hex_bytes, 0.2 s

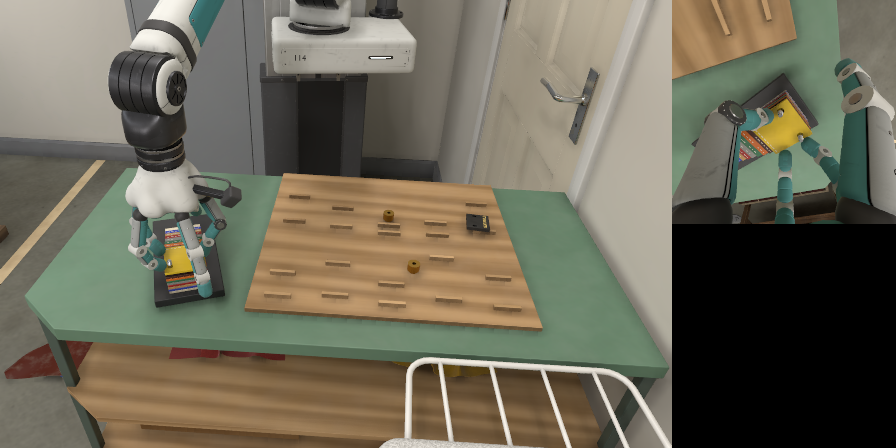R -214 472 592, 0 100 1, -96 0 -29, 48, tips 0 -33 146, 90 -29 144, 17 27 146, -17 27 146, -99 -32 141. Base. Camera 540, 2 57 82, 100 -3 0

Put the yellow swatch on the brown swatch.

7FF7F4813800800800C99800800800800800800800800800800800800800800800800800800
